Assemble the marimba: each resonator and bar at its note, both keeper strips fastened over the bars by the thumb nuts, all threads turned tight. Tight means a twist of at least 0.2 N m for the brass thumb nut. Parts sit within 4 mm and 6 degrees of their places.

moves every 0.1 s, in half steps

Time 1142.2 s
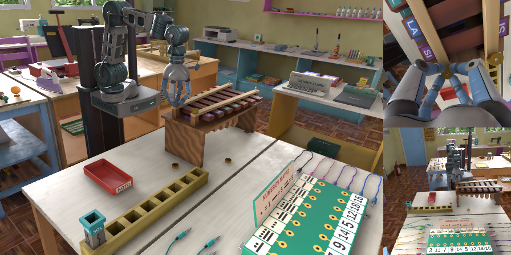C525 R490595511500600500466500406021t500481657i520500657m500521656r480500657e428516545

R498498499500614500500
R498498499500614500500
R498498499500616500500
R498498499500616500500
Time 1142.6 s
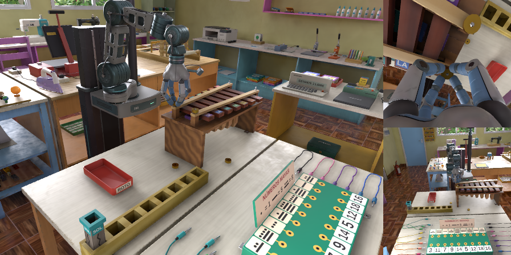C525 R490595511500600500407500462021t500481657i520500657m500521656r480500657e429515546

R500498500500614500500
R499498502500614500500
R499496502500590500500e499500502
R499498502499546502500
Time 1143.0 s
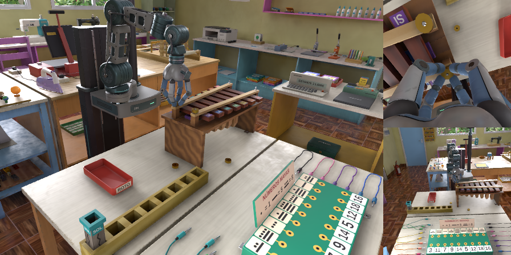C525 R490595511500600500405500531021t500481657i520500657m500521656r480500657e429515547

hold
hold
R497498501500494500500t500511495i484500492m500485492r515500492
R497498501500484500500t500504499i495500498m500495498r505500498
